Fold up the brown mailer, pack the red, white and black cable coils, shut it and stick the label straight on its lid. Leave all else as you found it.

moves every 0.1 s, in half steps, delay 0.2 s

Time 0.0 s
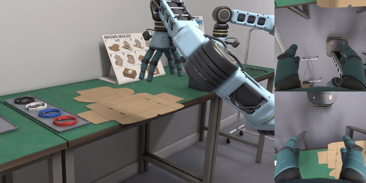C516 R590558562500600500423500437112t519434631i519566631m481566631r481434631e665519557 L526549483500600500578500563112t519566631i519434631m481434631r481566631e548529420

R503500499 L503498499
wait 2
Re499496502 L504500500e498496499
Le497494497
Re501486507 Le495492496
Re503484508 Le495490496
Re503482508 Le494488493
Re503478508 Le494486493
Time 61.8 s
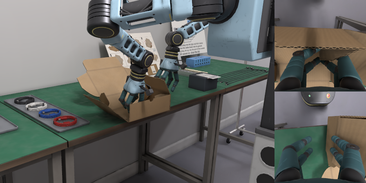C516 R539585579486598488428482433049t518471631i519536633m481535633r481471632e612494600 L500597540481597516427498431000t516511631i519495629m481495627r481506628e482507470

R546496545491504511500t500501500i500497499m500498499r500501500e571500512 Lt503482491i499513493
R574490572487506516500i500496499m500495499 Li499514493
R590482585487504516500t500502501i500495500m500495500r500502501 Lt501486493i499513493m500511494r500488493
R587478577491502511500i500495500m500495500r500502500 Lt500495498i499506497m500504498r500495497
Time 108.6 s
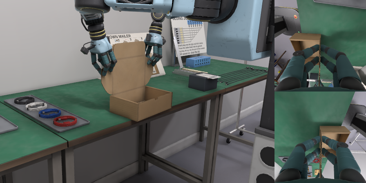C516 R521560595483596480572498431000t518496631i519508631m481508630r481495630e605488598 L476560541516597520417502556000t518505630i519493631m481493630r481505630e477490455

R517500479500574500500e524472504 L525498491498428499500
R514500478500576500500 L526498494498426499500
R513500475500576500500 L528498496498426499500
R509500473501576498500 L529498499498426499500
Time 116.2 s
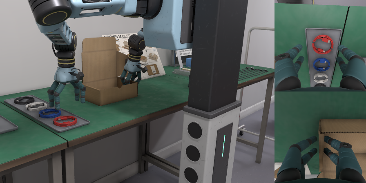C516 R498593616486598514429500429013t519486631i519514631m481515631r481485631e561496640 L444585512500600501430501428091t518553631i519446631m481446631r481554631e453497443

Rt500505500m500498500r500504500
Rt500501500m500501500r500504500
Rt500502499i500498499m500498499r500501500 L498516504
Rt500510495i500485494m500484493r500512494 L490548509499502502500
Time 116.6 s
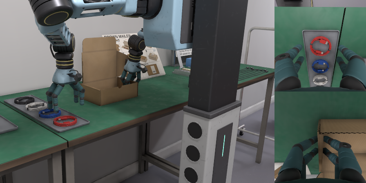C516 R498593616486598515430500429008t519490632i519515631m481513632r481489631e561496640 L443585512500600500430501429091t518553631i519446631m481446631r481554631e453497443

Rt500518491i500473486m500472485r500524486 L486570512
Rt500522487i500467480m500465478r500531479 L490574509
Ri500469481m500467479r500530480 L496562505t500499500i500501500m500502500r500498500
L502544501
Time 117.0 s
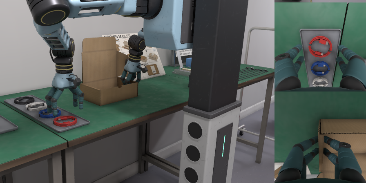C516 R498593616486598515430500429004t519492631i519511630m481511631r481491630e561496640 L442593513500600500429500429091t518553631i519446631m481446631r481554631e447497449

L504526500
Li500501500
hold
hold
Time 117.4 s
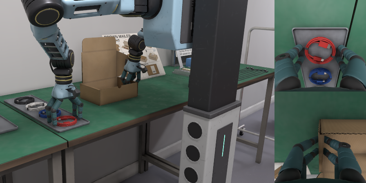C516 R498593616485598514430500429003t519492630i519511630m481511631r481491630e561496640 L441600513500600500429500430090t518553631i519447631m481448631r481552631e445498453

Lt500487500i500512500m500512500r500488500
Lm500513500
Lt500489500i500512500r500488500
Lt500497500i500504500m500506500r500496500
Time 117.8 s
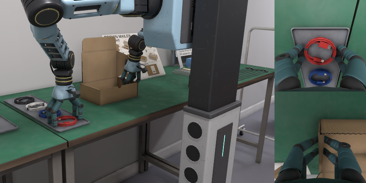C516 R498593616485598514430500429003t519492630i519511630m481511631r481491630e561496640 L441600513500600500429500430079t518547631i519452631m481452631r481548631e445498453

Lt500492500i500513500m500514500r500489500
Lt500486500i500521499m500522499r500481499
L502488501
L503472499
L503444503
L505414509
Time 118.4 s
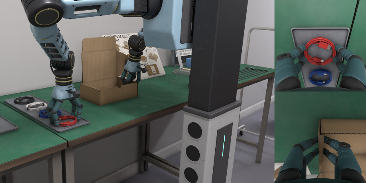C516 R498593616486598514430500429003t519492630i519511630m481511631r481491630e561496640 L441599513500600500429500430073t519544631i519455631m481455631r481544631e445498452

L512398524
L519396547
L522418552
L518448540
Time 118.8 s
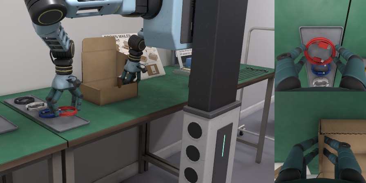C516 R498593616485598514430500429003t519492630i519511630m481511631r481491630e561496640 L442587515499600500429500429073t519544631i519455631m481455631r481543631e449497447

hold
hold
hold
hold
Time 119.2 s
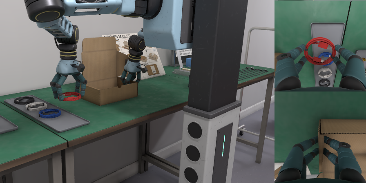C516 R498593616485598514430500429003t519492630i519511630m481511631r481491630e561496640 L444578522499600500429499430073t519544631i519455631m481455631r481543631e446496450

L521490539
L541482580
L556478610
L561478623
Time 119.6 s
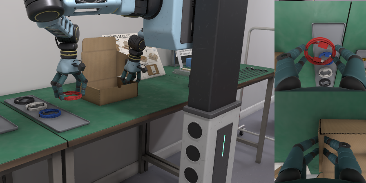C516 R498593616485598515429500429003t519492630i519511630m481511631r481491630e561496640 L447577526500600500429500430073t519544631i519455631m481455631r481543631e443495455

L564480626
L566480627
L565482629
L563486630
